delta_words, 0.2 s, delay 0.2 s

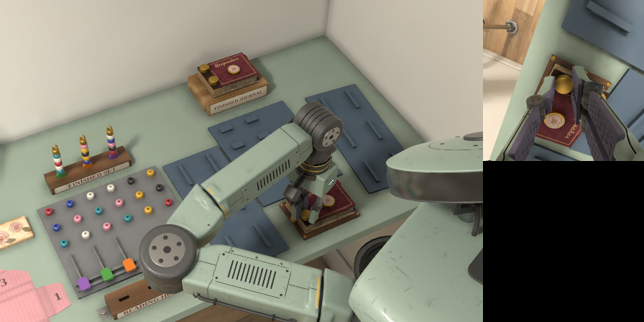R 155 1271 1016, 0 100 0, -81 0 59, 20. Base. Camera 1328, 1 74 67, 100 -2 0

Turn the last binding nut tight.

R ccw 40 open 15 B500500500
